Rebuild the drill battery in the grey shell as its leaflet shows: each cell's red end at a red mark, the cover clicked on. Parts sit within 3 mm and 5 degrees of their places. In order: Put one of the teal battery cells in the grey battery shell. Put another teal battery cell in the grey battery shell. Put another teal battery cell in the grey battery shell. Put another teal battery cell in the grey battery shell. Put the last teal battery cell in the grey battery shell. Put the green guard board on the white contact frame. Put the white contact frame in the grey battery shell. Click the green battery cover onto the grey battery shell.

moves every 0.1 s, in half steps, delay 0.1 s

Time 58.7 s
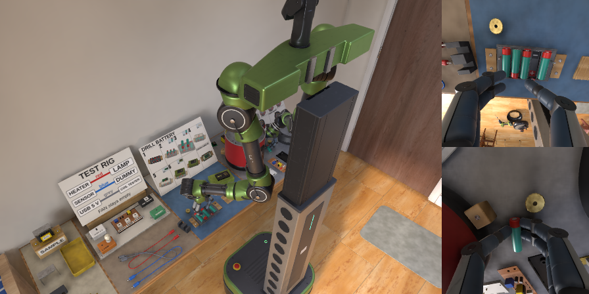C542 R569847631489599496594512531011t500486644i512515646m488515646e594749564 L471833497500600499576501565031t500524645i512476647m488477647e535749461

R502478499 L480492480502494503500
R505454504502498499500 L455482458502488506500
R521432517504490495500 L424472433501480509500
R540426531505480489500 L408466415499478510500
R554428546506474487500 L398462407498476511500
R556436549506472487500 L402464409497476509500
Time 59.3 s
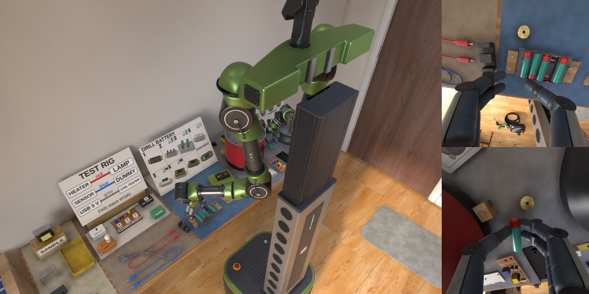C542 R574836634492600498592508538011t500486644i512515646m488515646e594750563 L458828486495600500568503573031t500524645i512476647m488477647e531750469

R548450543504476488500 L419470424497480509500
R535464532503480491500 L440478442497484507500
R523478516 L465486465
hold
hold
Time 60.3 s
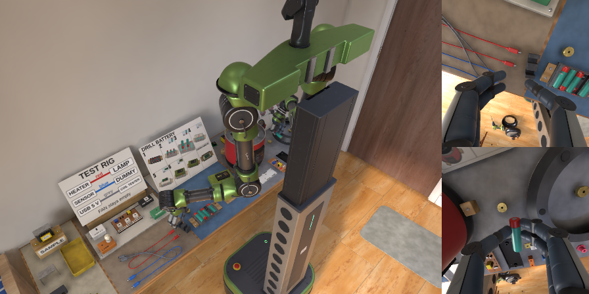C542 R584827642500600500586500551011t500486644i512515646m488515646e597748569 L443823474490599498559508581031t500524645i512476647m488477647e523751473

B514467457
Rt500517493m500484493 B517457444
B520449434
B522444429
B522443426
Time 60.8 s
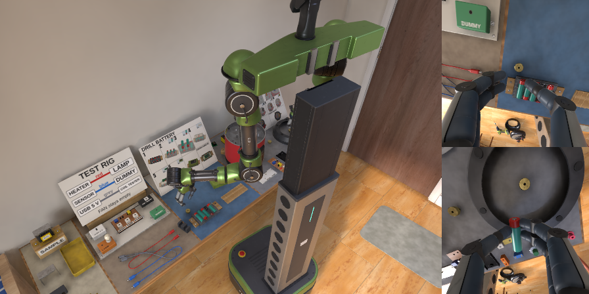C542 R623828656500600500594500533011t500486644i512514646m488514646e625748583 L453823518490599500573508568031t500524645i512476647m488477647e533751503

B522445427
B520448432
B518454440
B515463451
B512473464
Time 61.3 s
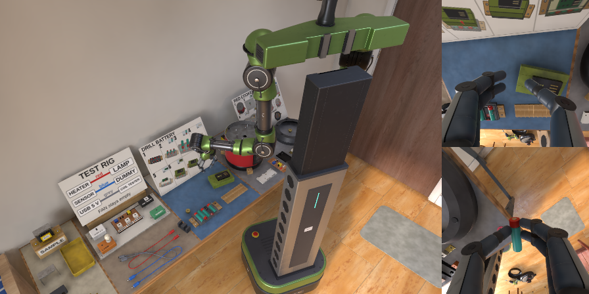C542 R678828662499600500600501509011t500486644i512514646m488514646e659748590 L479823569490599502587508548031t500524645i512476647m488477647e551751535

B507485480
R492494496501500497500
hold
L494502494
hold
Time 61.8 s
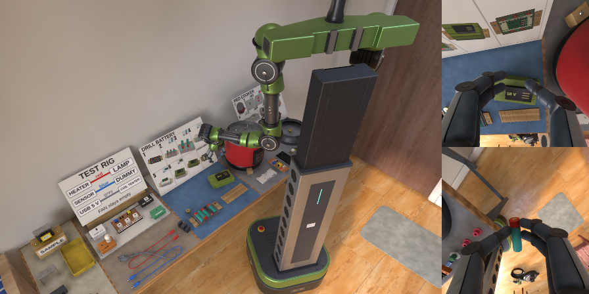C542 R688827661500600500600500504011t500486644i512514646m488514646e664749590 L484823578490599503590508544031t500524645i512476647m488477647e554752539

hold
hold
hold
hold
hold
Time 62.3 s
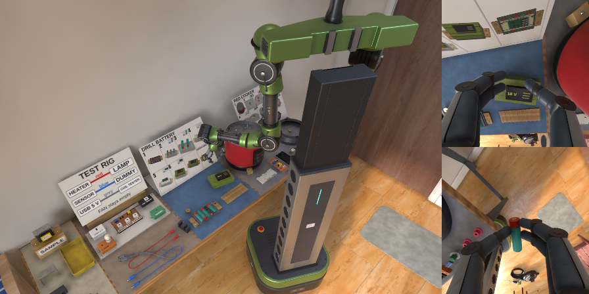C542 R688828662500600500600500504011t500486644i512514646m488514646e664748590 L485823579490599502590508544031t500524645i512476647m488477647e554751539

L497494509501522504500
L500484526501548512500
L501474545502578525500
L505468554504598536500
Rt500517493i500483492m500484493 L504464557505610540500
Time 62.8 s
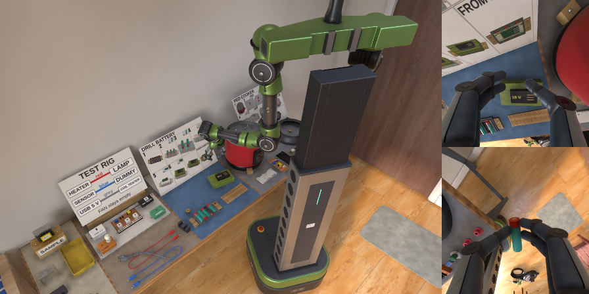C542 R688828661500600500600500504011t500486644i512514646m488514646e664748590 L484820584482598508598517515031t500524645i512476647m488477647e554751537

L503464558499616539500
L500466555495620537500
L500468555489622534500
L498468554483622528500
L498468554476620525500
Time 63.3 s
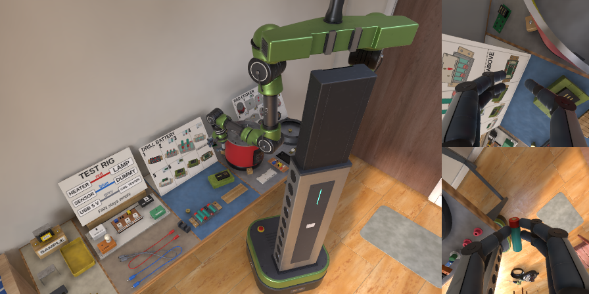C542 R688828661500600500600500504011t500485645i512514646m488514646e664748590 L485812597471592528565540435031t500524645i512476647m488477647e552751534

L497466557471620522500
L498466559465620516500
L498464562459618510500
L497464564453616505500
L499464568448614494500
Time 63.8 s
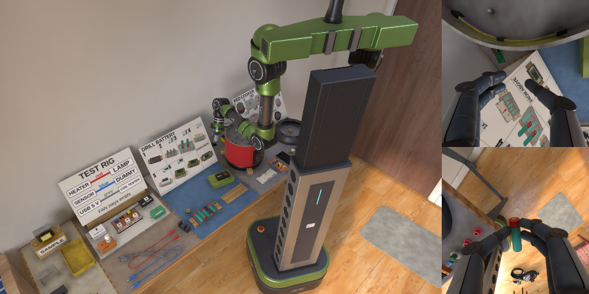C542 R688828662500600500600500504011t500485645i512514646m488514646e664748590 L485805610485596525481522404031t500524645i512476647m488477647e543752543

L503468573448612487500
L508478567459614489500
L513494559478618495500
L516524557493614500500
L514556561501596502500
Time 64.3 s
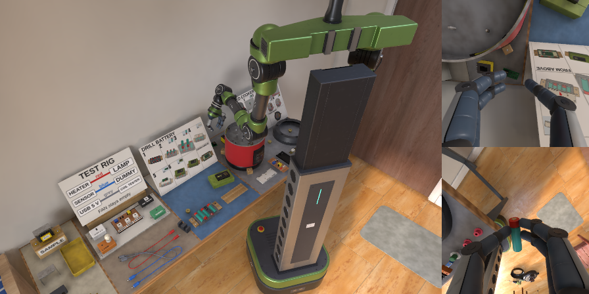C542 R688828662500600500600500504011t500485645i512514646m488514646e664748590 L486801625501600500413501451031t500524645i512476647m488477647e538751555

L502592561501548502500
L489618560503498501500
L482630555503464501500
L480628547503452501500
L485604529503464501500
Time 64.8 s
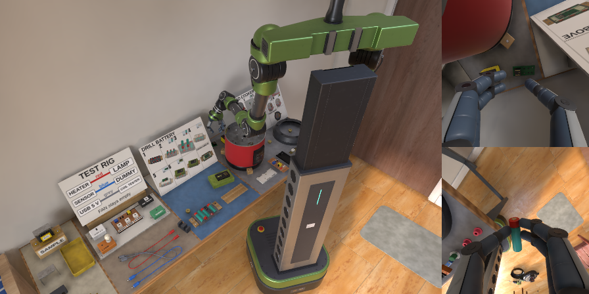C542 R688828661500600500600500504011t500485645i512514646m488514646e664748590 L486823638500600499405500467031t500524645i512476647m488477647e533748568

L493576512502478499500
L499542498
L499518496
hold
hold
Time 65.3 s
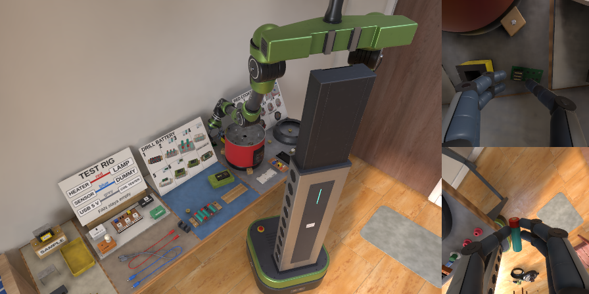C542 R688828661500600500600500504011t500485645i512514646m488514646e664749590 L484836641501600500411501455031t500524645i512476647m488477647e530745576

hold
hold
hold
L501498497
hold
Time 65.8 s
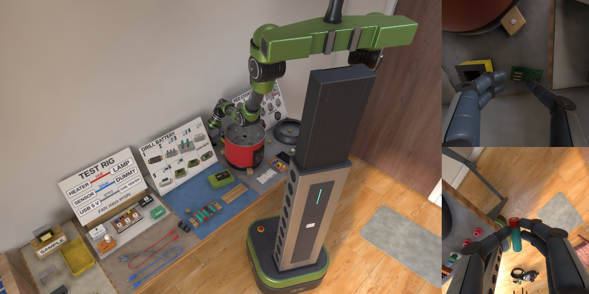C542 R688828662500600500600500504011t500485645i512514646m488514646e664748590 L484836641501600500411501455031t500524645i512476647m488477647e530745576

hold
hold
L491518501501504502500
L483536504501510502500
L482546502
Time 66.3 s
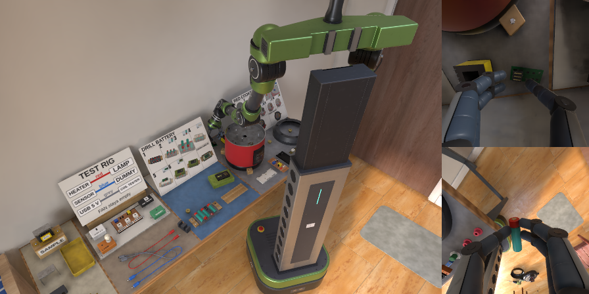C542 R688828661500600500600500504011t500485645i512514646m488514646e664748590 L483839641500600500410500457031t500524645i512476647m488477647e529745577

L488542501500506500500
L494538499
L497532499
L501520497501500502500
L501508497
